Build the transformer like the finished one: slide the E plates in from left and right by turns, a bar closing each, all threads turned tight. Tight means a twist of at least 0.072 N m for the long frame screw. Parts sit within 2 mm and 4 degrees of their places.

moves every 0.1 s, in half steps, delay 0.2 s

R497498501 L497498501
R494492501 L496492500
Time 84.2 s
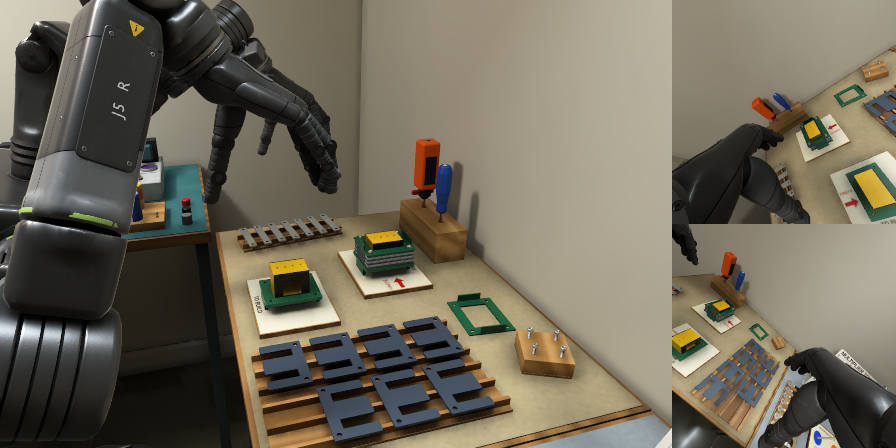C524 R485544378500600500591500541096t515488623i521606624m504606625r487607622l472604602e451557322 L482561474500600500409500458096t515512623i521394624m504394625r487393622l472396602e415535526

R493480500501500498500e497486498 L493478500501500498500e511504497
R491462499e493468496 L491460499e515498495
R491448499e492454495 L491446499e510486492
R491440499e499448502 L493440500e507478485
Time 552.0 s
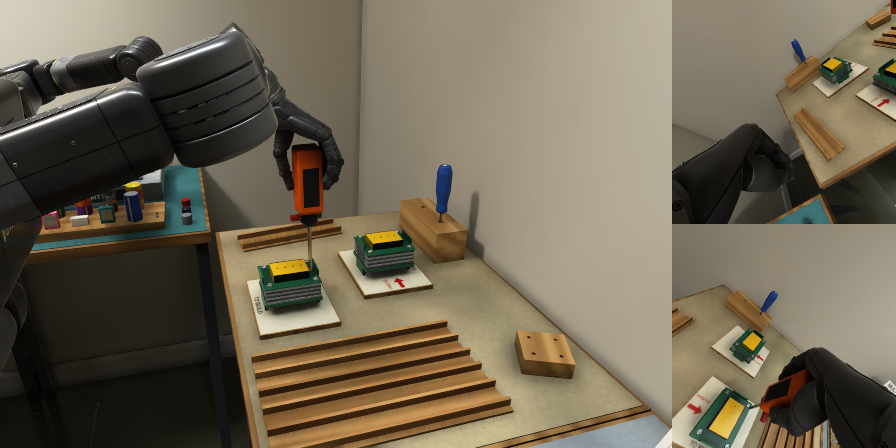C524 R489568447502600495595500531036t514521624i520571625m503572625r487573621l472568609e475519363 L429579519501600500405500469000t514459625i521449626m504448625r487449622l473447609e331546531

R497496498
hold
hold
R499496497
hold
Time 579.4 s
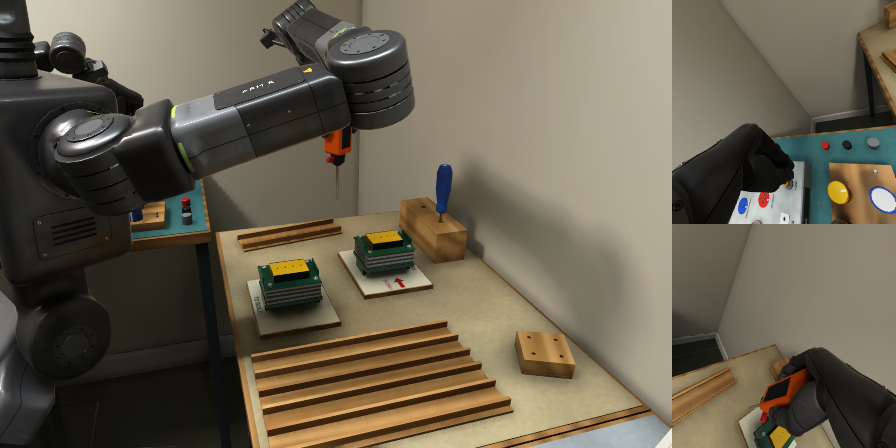C524 R500561503500600499566500576036t515520624i522571625m504572625r487572621l472568609e513522411 L375579557501600500435500424000t514459625i521449626m504448625r487449622l473447609e284545517

hold
hold
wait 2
R519498507498506499500
R540502518499514497500t501539485
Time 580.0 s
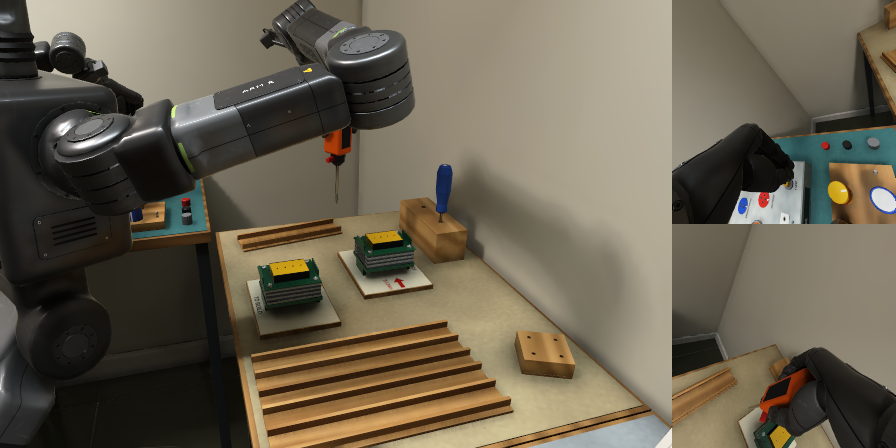C524 R500561503500600499566500576036t516521624i520571625m504572625r487572622l472568609e513522411 L375579557501600500435500424000t514459625i521449626m504448625r487449622l473447609e284545517

R565506531498522496500
R580508541498526496500
R592508546496530495500
R593508547497530493500e483502553
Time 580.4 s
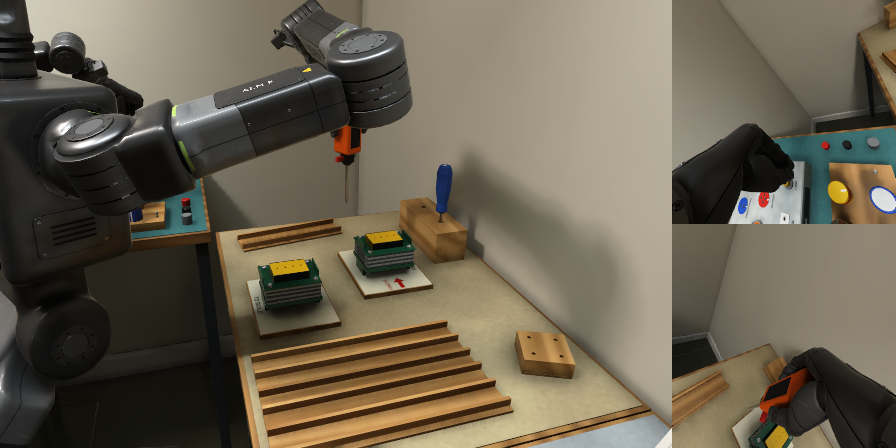C524 R506562506501600499571500570036t516521624i520571625m504572625r487572622l472568609e512523414 L374578557501600500435501424000t514459625i521449626m504448625r487449622l473447609e284545517

R593506547497530493500e477498563
R593506547499530494500e473500570
R592506546499532494500
R588506544500530493500
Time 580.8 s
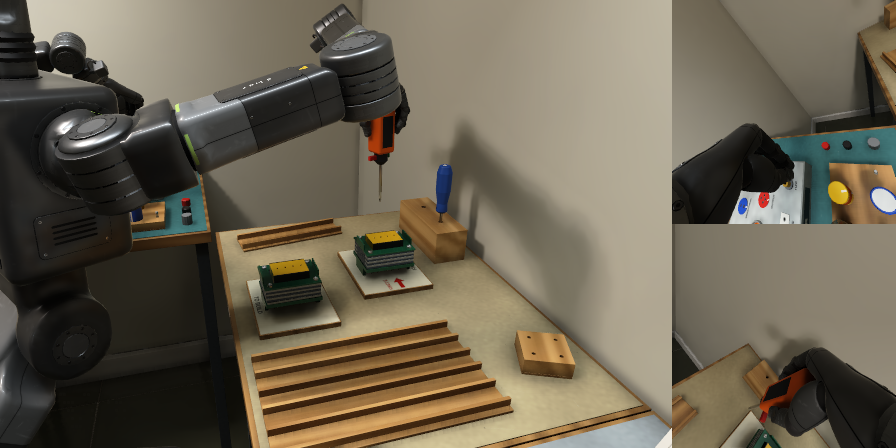C524 R525564516504600495584500554036t516521624i520571625m504572625r487572622l472568609e509524425 L375579558501600500435500424000t514459625i521449626m504448625r487449622l473447609e284545517

R576506536497526493500
R558502527499518494500t500539485r501493498
R533498516500510496500
R514496504
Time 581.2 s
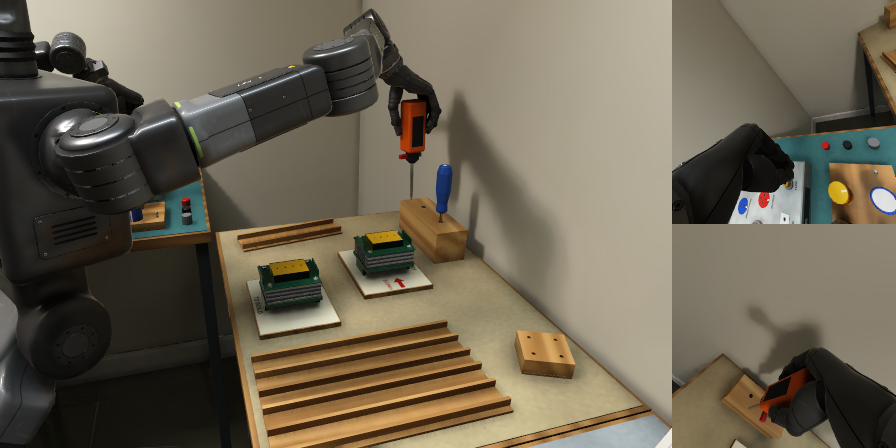C524 R542566525505600492593498537036t516521624i520571626m504572625r487572622l472568609e502526441 L375579558501600500435500424000t514459625i521449626m504448625r487449622l473447609e284545517

R504496498501502498500
hold
hold
hold
